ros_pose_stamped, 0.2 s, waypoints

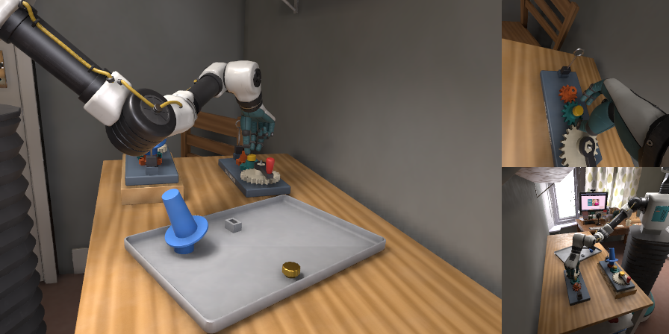R 539 -496 90, -1 0 -100, 99 -13 -1, 38, tips 15 20 124, 24 73 126, 6 73 126, -10 40 66, -21 39 60. Base. Camera -465 -768 354, 92 25 -29, 27 -96 4
pose: {position: {x: 0.5387, y: -0.4962, z: 0.0905}, orientation: {x: -0.752, y: -0.660, z: 0.003, w: 0.002}}
gripper: {position: 0.0382}
thumb: {thumb_x: 0.0154, thumb_y: 0.0201, thumb_z: 0.1245}
index: {index_x: 0.0241, index_y: 0.0734, index_z: 0.1258}
middle: {middle_x: 0.0060, middle_y: 0.0733, middle_z: 0.1257}
ring: {ring_x: -0.0100, ring_y: 0.0401, ring_z: 0.0661}
little: {little_x: -0.0215, little_y: 0.0390, little_z: 0.0597}
base: {forward: 0.0000, left: 0.0000, turn_left: 0.000}

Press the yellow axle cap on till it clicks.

pose: {position: {x: 0.5385, y: -0.4953, z: 0.0903}, orientation: {x: -0.752, y: -0.660, z: 0.003, w: 0.002}}
gripper: {position: 0.0317}
thumb: {thumb_x: 0.0155, thumb_y: 0.0261, thumb_z: 0.1245}
index: {index_x: 0.0241, index_y: 0.0663, index_z: 0.1258}
middle: {middle_x: 0.0060, middle_y: 0.0667, middle_z: 0.1257}
ring: {ring_x: -0.0100, ring_y: 0.0402, ring_z: 0.0660}
little: {little_x: -0.0209, little_y: 0.0389, little_z: 0.0591}
base: {forward: 0.0001, left: 0.0000, turn_left: 0.000}
